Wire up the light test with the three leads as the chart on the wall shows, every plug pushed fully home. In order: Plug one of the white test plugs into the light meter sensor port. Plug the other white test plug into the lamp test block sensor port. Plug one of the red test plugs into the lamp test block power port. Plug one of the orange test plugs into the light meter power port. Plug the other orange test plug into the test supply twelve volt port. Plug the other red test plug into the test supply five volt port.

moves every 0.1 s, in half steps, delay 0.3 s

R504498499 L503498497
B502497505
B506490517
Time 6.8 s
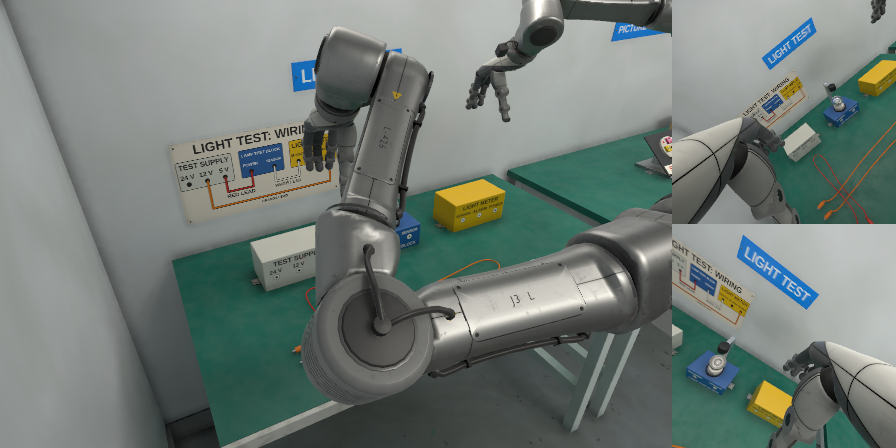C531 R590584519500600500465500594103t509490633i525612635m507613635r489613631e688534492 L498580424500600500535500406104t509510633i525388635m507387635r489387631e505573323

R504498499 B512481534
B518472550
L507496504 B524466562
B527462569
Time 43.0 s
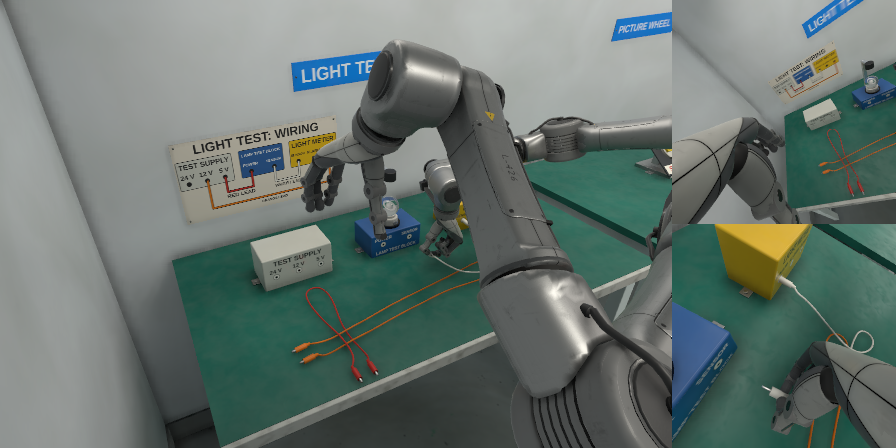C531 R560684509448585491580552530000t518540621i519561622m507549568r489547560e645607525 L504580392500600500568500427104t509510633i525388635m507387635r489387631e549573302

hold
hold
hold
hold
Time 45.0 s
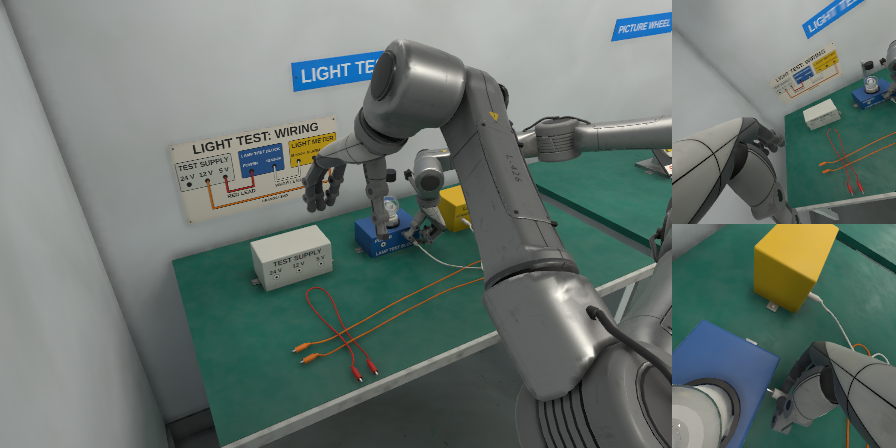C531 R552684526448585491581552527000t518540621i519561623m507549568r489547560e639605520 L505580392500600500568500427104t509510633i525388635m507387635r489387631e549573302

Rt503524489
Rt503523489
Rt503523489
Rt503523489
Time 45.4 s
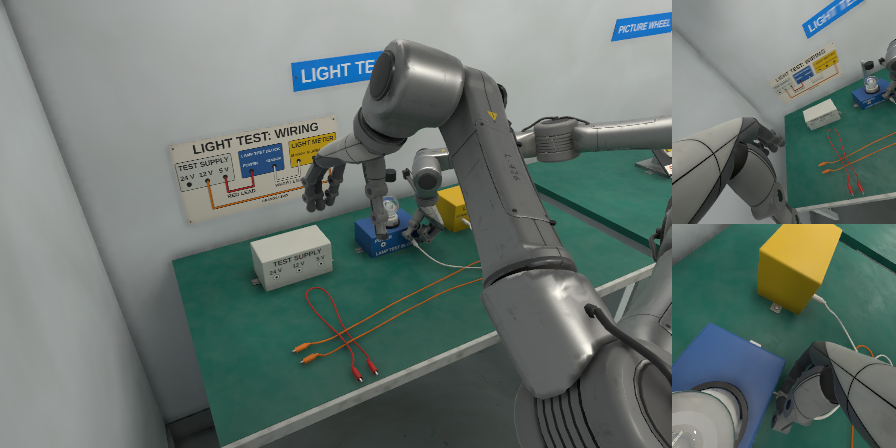C531 R551684527448585491581552527000t518541622i519561623m507549568r489547560e638605520 L504580392500600500568500427104t509510633i525388635m507387635r489387631e549573302

Rt503523489
Rt503523489
R503498512t503523489
R511498495t503523489
R522500472500500498500t503523489
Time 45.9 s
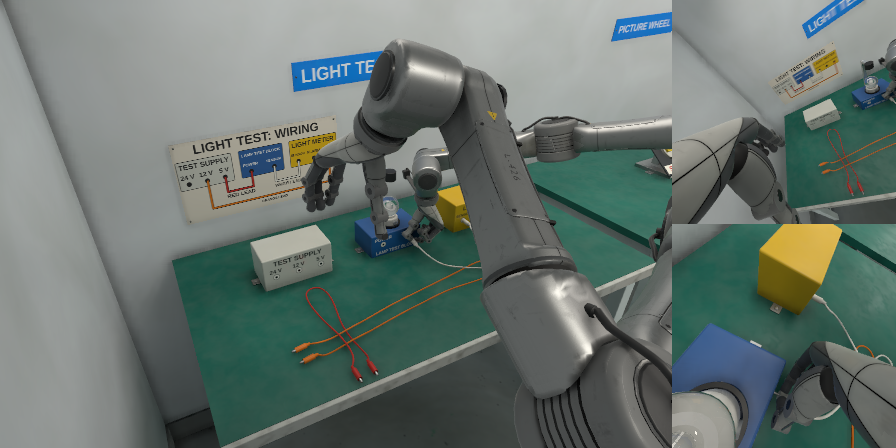C531 R551684528448585491581552527000t518541622i519561623m507549568r489547560e638605520 L504580392500600500568500427104t509510633i525388635m507387635r489387631e549573302

R537502448504498489500t502521490i504480488
R548498442509498477500t502518493i504483491r500500499
R549498447513498468500t502520491i504481489
R546500459517496465500t503522489i505479487e463500465
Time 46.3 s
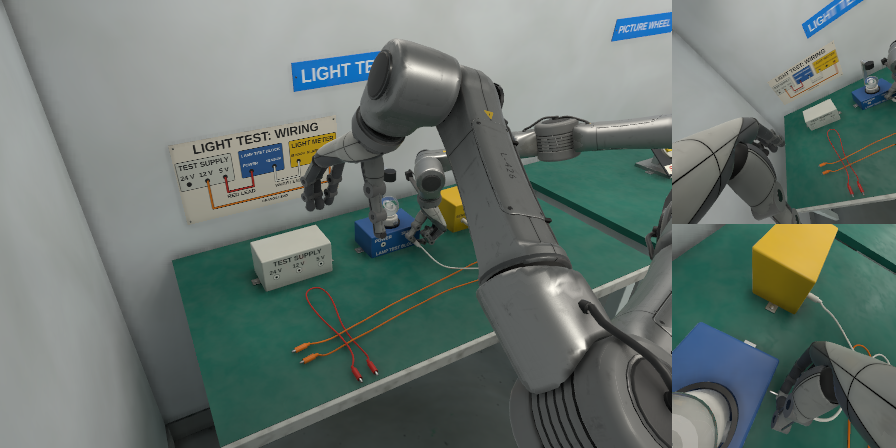C531 R554684525449585492582551527000t518541622i519561623m507549568r489547560e640605521 L504580393500600500568500427104t509510633i525388635m507387635r489387631e548573302

R546504467518496463500t503524488i505477486
R542508476518496463500t503524488r500500501
R528520496518498463500t503524488
R511528514517498465500t503524488i505478486
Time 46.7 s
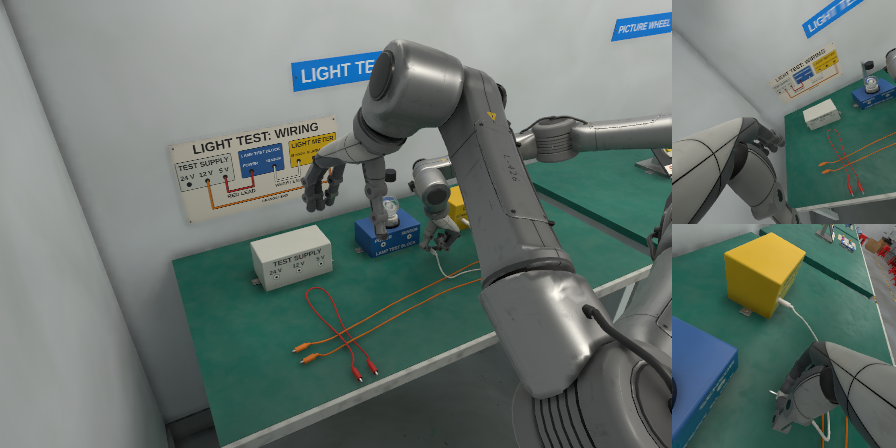C531 R564685515468595500589530533000t518541622i519561623m507549568r489547559e637604519 L504580392500600500568500427104t509510633i525388635m507387635r489387631e549573302

R501526520513498476500t503524488
R496520519507498488500t503524488
R499512515t503524488
Rt503524488
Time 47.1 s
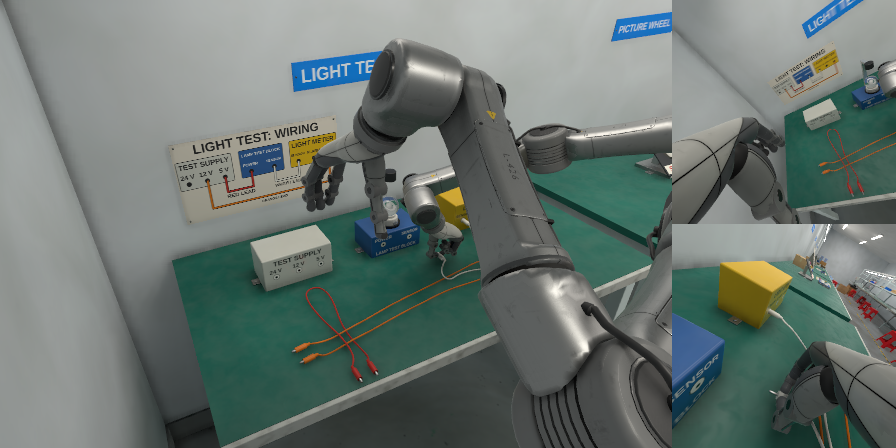C531 R569689515489599510593507536000t518541622i519561623m507549568r489547560e628606508 L504580393500600500568500427104t509510633i525388635m507387635r489387631e549573302

Rt502521490i504480488
Rt502519491i504482489
Rt501513495i502488494r500500499
Rt500504498i500496498r500500499
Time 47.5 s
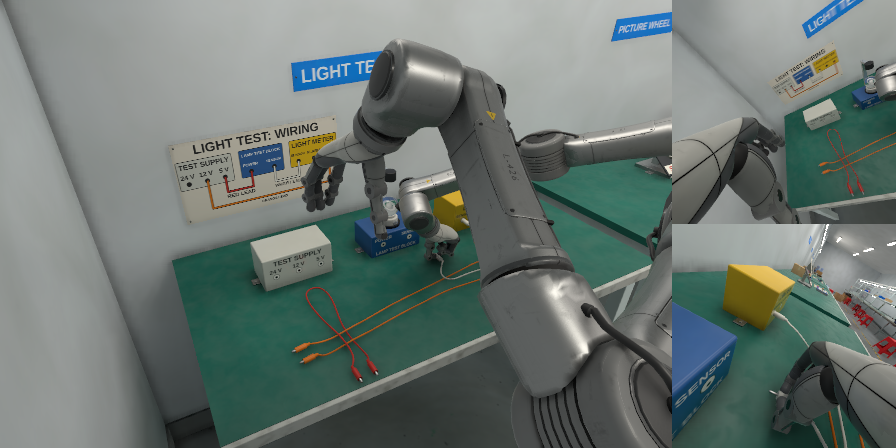C531 R568692518495599513593500537000t518541622i519561623m507549568r489547560e624607501 L504580392500600500568500427104t509510633i525388635m507387635r489387631e549573302

Rt500499500i500500501r500500501
Ri500501500r500500501
hold
Rt500499500i500501499
Rt500497500i500502500
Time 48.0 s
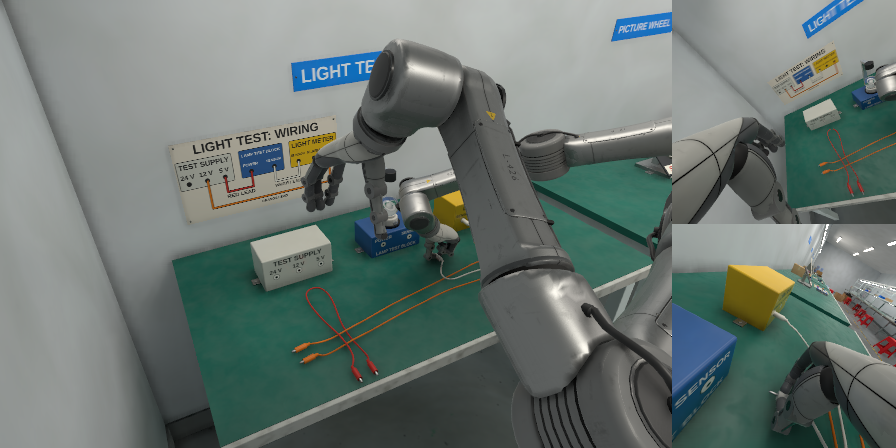C531 R568692518494599513593500537000t518539622i519562623m507549568r489547560e624607502 L504580392500600500568500427104t509510633i525388635m507387635r489387631e549573302

Rt499495500i499505500m500499504r500499503
Rt499495500i499505500m500498507r500499505
Rt500497500m500498508r500499506
Rt500499500m500500506r500499505
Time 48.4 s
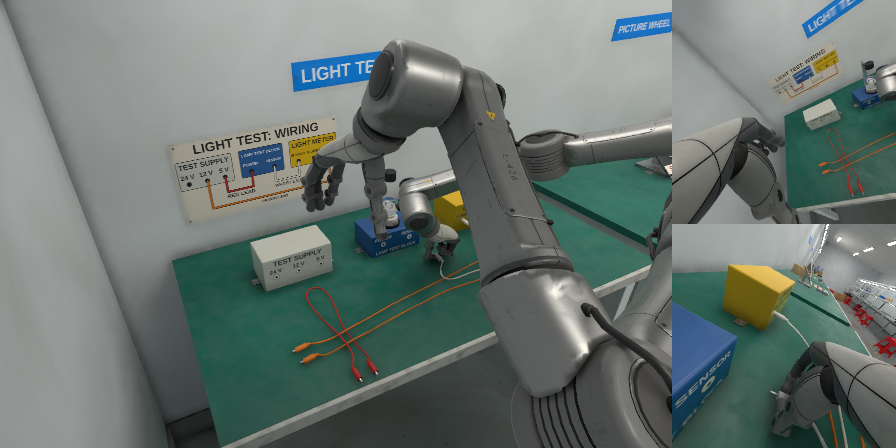C531 R568692518494599513593500537003t517537622i519564623m507549568r489547561e624607502 L504580392500600500568500427104t509510633i525388635m507387635r489387631e549573302

Rm500500505r500498505
Rm500500502r500498504
Rm499500502
hold
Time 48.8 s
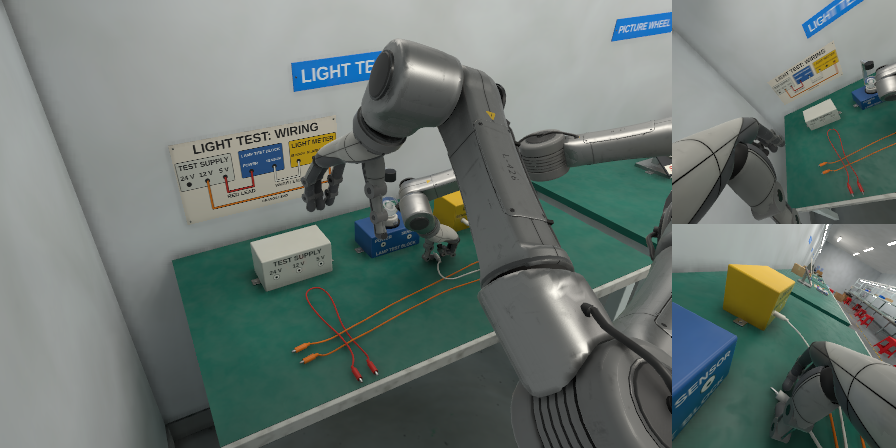C531 R568692518494599513593500537009t517533622i518569623m507547576r489545567e624607502 L504580392500600500568500427104t509510633i525388635m507387635r489387631e549573302

Ri500499500
Rm500500501
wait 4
R504498493500512500500
R505498487500524498500
R507500484500530498500
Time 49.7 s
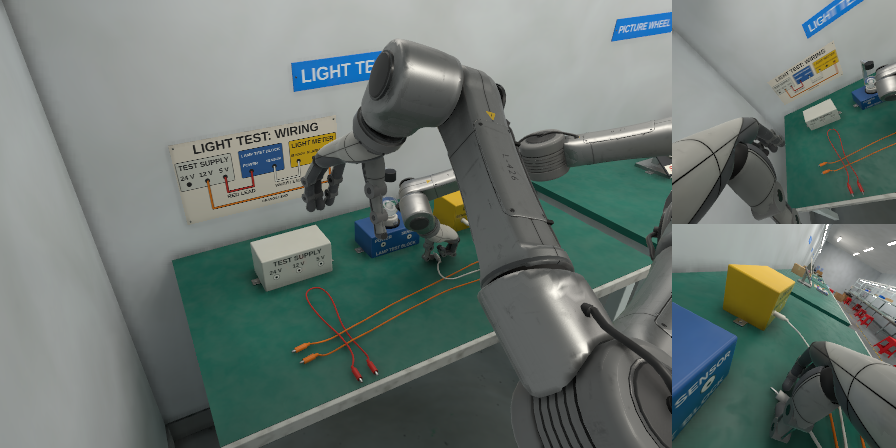C531 R568692518494599513593500537008t517533622i518569623m507547580r489543571e624607502 L504580392500600500568500427104t509510633i525388635m507387635r489387631e549573302

R507502486500528500500
R506502490500518500500
hold
Rt500503500i500498500m500500499r500500499
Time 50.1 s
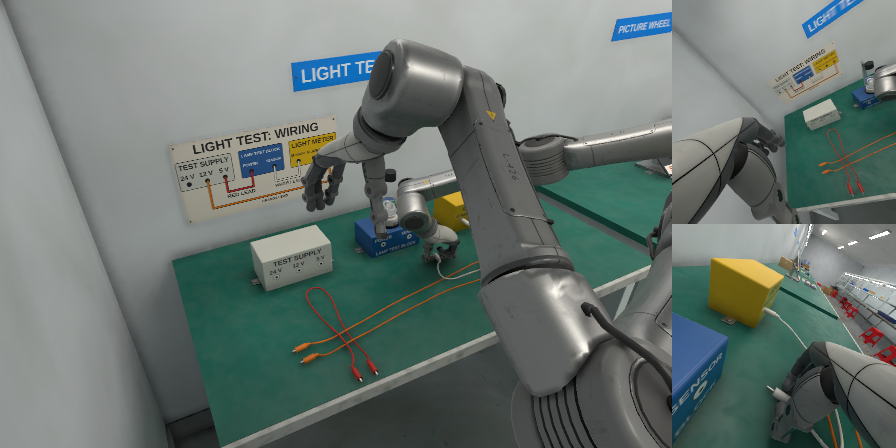C531 R568692516497599513597499524008t517533622i518569623m507547580r489543571e621608497 L504580392500600500568500427104t509510633i525388635m507387635r489387631e549573302

R506500499t500506499i500495499m500500497r500500497
Rt500507498i501494498m500500496
Rt500504499m500500496r500500497
Ri500498500m500500497r500500497
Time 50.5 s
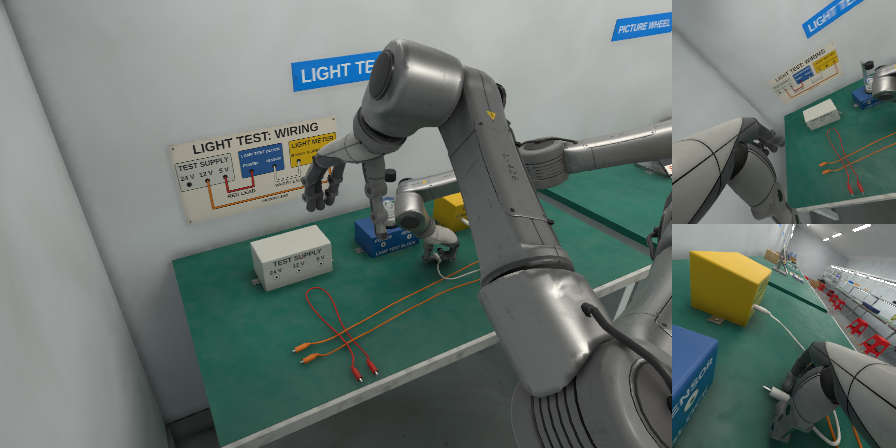C531 R569693515499599514599499516007t517533622i518568623m507547580r489543571e620609494 L504580392500600500568500427104t509510633i525388635m507387635r489387631e549573302

Rt500499501i500500501m500500497r500500497
Rt500507499i501494498m500501498r500501498
R504500499t501515494i503486493r500501498
Rt502521491i504481489m500501498r500501498
